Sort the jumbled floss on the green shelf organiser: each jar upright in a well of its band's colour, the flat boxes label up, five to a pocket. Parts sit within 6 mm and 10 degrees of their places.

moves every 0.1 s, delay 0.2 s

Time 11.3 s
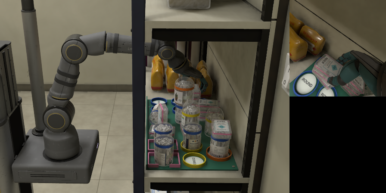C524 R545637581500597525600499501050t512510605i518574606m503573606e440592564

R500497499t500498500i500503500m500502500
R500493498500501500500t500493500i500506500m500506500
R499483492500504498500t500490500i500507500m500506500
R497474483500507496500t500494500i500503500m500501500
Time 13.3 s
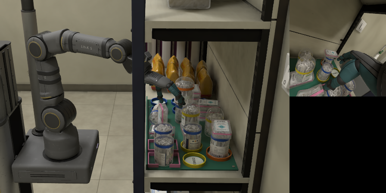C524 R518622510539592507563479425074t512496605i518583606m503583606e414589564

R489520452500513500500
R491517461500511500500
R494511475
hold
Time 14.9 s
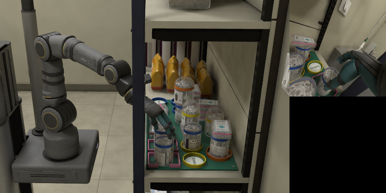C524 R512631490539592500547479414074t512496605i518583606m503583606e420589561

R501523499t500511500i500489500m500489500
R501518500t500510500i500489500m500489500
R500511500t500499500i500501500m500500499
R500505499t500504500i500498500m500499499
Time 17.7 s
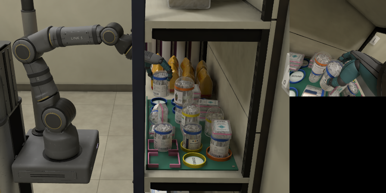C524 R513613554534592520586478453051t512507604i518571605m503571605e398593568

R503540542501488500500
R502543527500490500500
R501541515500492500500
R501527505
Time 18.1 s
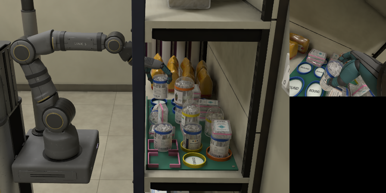C524 R514625570531592526592479466051t512507604i518571605m503571605e397594567

R501513501500498500500
hold
hold
hold
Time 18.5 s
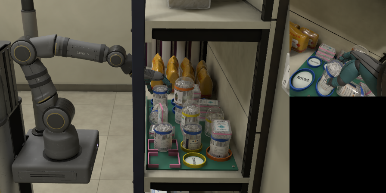C524 R514636574529592527594479472051t513507604i518571605m503571605e397593565

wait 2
R500503499500500501500
R500506499499500501500
R500509499
R501510499
R501509499
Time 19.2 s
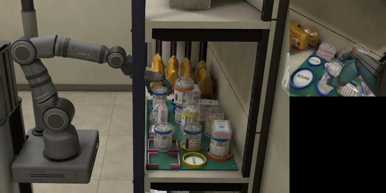C524 R514637574528592527594479473051t513507604i518571605m503571605e397593565

R501507499
hold
hold
hold
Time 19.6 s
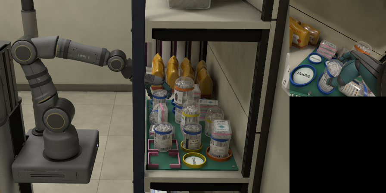C524 R514640574528592526594479473051t513507604i518571605m503571605e398593565

R501501500t500511500i500494500m500497500
Rt500504500i500498500m500499500
Rt500499500i500501500m500501500
Rt500499500i500501500
R501498499t500498500i500502500m500502500
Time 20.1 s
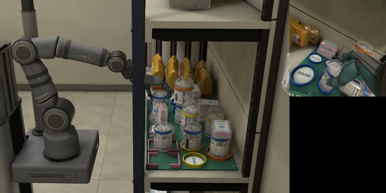C524 R514641574528592526594479473053t513506605i518572605m503571605e398593565

R500494497t500498500i500502500m500503500
R496486485502502501500t500494500i500506500m500506500
R492480471504504501500t500493500i500507500m500508500
R490475456507507501500t500495500
R491474447509509500500
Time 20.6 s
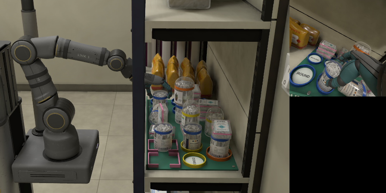C524 R513639573528592527594480472059t513503605i518575606m503574605e397593564

R494475440510511500500
R496479437510513500500
R498485435510514500500
R498490434511514500500
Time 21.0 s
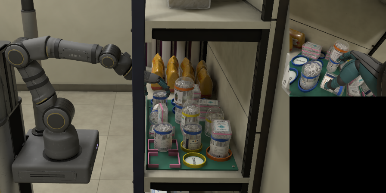C524 R510629555531589533590483461070t513498605i518580606m503580605e394595562

R498498434511513500500
R498504434511513500500
R498511436510513500500
R498514438510512500500
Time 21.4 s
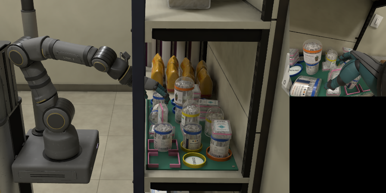C524 R508625532537584540582490444070t513498605i518580606m503581605e398593560

R498515445508511500500
R498513455506509500500
R499509473
R500504488
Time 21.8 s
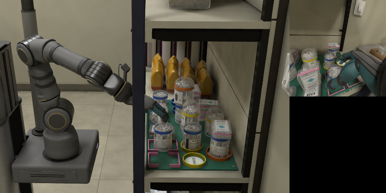C524 R507629509544578545573498432070t513498605i518580606m503581605e407591556

R501501497500501500500
hold
hold
hold
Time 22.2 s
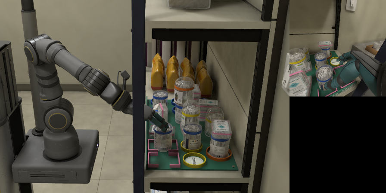C524 R507631502546577544570500428070t513498605i518580606m503581605e412590555

hold
R504506504501500500500
R507513508
R511518512
R512520512t500502500i500498500m501497500
R511518511t500508500i500492500m501491500
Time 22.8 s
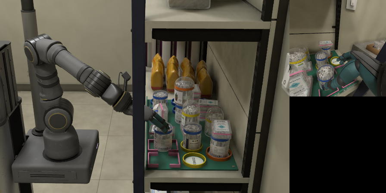C524 R508634504546576545569500428070t513498605i518580606m503581605e413590555

R509516509t500512500i500489500m500488500
R507511506t500503500i500499500m500499500
R505507504t500508500i500496500m500498500
R503504502t500512500i499493500m500497500
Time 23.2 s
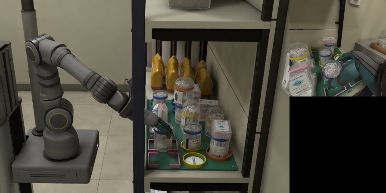C524 R512640507546576545569500428057t513504605i518574606m504573605e414590555

Rt501514499i499490500m500494500
Rt501513499i499491500
R501499500i500490499m500495499
R501493500
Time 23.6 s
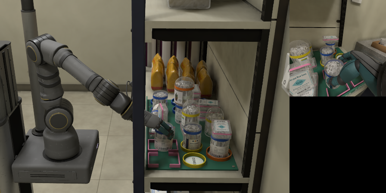C524 R513642509546576545569500428050t513509605i518572606m503572605e414590555

R499486501500499500500
R491479504500497501500
R482476508500494502500
R474474515501492502500
